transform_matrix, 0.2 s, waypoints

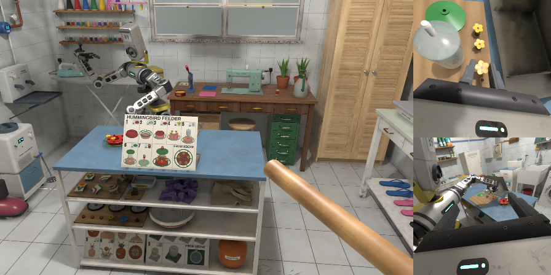R 367 -153 446, -22 97 -7, 97 23 6, 110. L 268 681 73, -38 56 -73, 83 55 0, 29. Base. Camera 952 2349 880, -50 -76 -42, -84 55 0
right matrix: -0.076 0.972 -0.223 0.367 0.053 0.228 0.972 -0.153 0.996 0.062 -0.068 0.446; gripper: 0.110
left matrix: -0.402 0.834 -0.378 0.268 0.613 0.552 0.565 0.681 0.680 -0.004 -0.734 0.073; gripper: 0.029
base: 0.000 0.000 0.000

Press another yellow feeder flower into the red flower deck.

right matrix: -0.076 0.972 -0.223 0.367 0.053 0.227 0.972 -0.153 0.996 0.062 -0.069 0.446
left matrix: -0.296 0.913 -0.279 0.282 0.672 0.407 0.619 0.659 0.679 -0.004 -0.734 0.079; gripper: 0.000
